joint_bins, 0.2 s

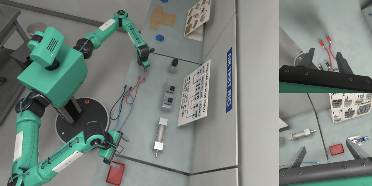R joints 111 44 -74 97 85 -96 45, 642 -226 1322, 52 7 -85, 13 -99 0, 110. L joints 72 85 -68 124 85 -95 97, 439 449 1022, 5 8 -100, 85 -52 0, 59. Torso joints 655. Base. Camera 720 -339 2177, -16 44 -89, 88 46 7

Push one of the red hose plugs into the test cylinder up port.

128 128 128 128 128 128 128 255 121 124 124 126 118 131 158 123 128 128 128 128
